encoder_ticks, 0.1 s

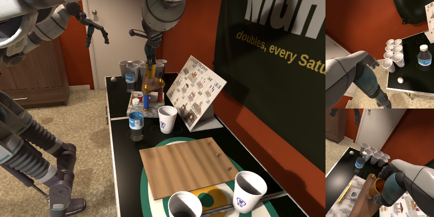R joints 129 17 -121 111 73 -26 35, 581 181 259, 0 1 -100, 32 95 1, 47, tips 21 25 153, 34 92 155, 9 93 154. L joints -15 31 62 143 48 -90 22, 314 582 284, 2 2 -100, -87 -50 -3, 119, tips 21 14 152, 30 -130 154, 6 -130 154. Torso joints 477. Base. Camera 333 -846 624, 26 81 -52, 96 -28 5
3517,2246,676,3312,2874,1750,2442,47,21,25,153,34,92,155,9,93,154,1879,2402,2750,3675,2589,1024,2293,119,21,14,152,30,-130,154,6,-130,154,477,0,0,2048

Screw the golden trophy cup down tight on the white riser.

3460,2271,745,3340,2738,1625,2617,31,22,41,150,33,83,154,9,82,152,1879,2402,2751,3675,2589,1024,2293,119,21,14,152,30,-130,154,6,-130,154,476,0,0,2048
